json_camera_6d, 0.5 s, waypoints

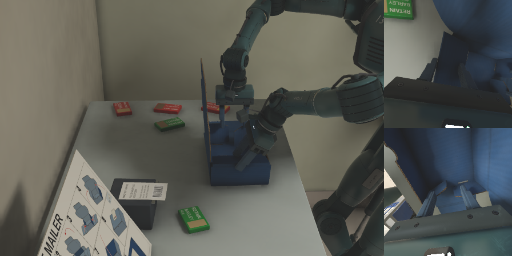R 127 -14 1714, 1 88 48, -100 2 0, 58. L 128 84 1522, -51 71 48, -5 -58 81, 51. Base. Camera 850, -1 -89 -45
{"right": {"position": [0.127, -0.014, 1.714], "rotation": [0.011, 0.478, -0.879, -1.000, 0.016, -0.003], "gripper": 0.058}, "left": {"position": [0.128, 0.084, 1.522], "rotation": [-0.858, -0.391, -0.332, -0.048, -0.583, 0.811], "gripper": 0.051}, "base": [0.000, 0.000, 0.000]}

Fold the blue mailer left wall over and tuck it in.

{"right": {"position": [0.127, -0.008, 1.700], "rotation": [0.028, 0.474, -0.880, -1.000, 0.017, -0.022], "gripper": 0.058}, "left": {"position": [0.128, 0.089, 1.523], "rotation": [-0.866, -0.388, -0.314, -0.047, -0.562, 0.826], "gripper": 0.048}, "base": [0.000, 0.000, 0.000]}
